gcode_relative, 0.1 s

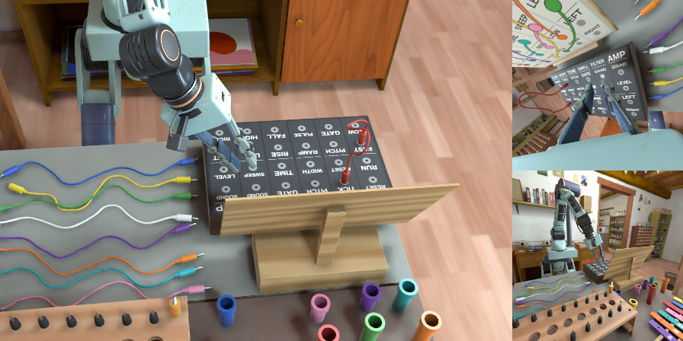R 505 195 154, -1 49 -87, -12 -87 -48, 20. Base. Camera 1192 105 933, -64 11 -76, 11 99 5

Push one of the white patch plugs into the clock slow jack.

G91 G1 X1.5 Y-14.6 Z-4.0 A0.9 B3.4 C-5.8 S42.4
